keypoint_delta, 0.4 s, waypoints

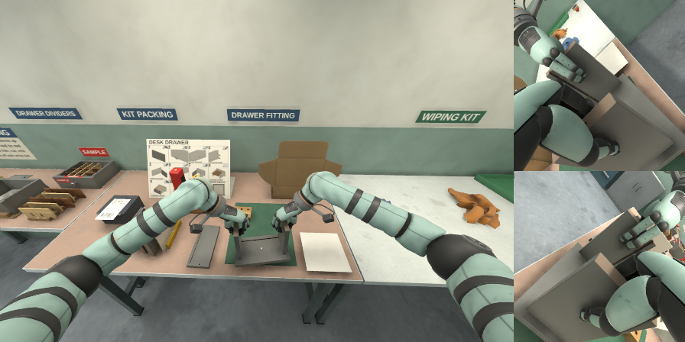R 88 494 351, -1 100 1, -100 -1 -10, 7, tips 13 28 104, 17 48 104, 7 48 104. L -61 486 335, 3 100 0, -99 3 -12, 7, tips 11 -25 104, 17 -44 104, 5 -45 103. Base. Camera 631, 0 59 81, 100 0 0

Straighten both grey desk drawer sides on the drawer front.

R500511501494499498509500499t506540474i500474485m497485492 L500517501506500499493501497t508456473i498526483m499513494 B500500500
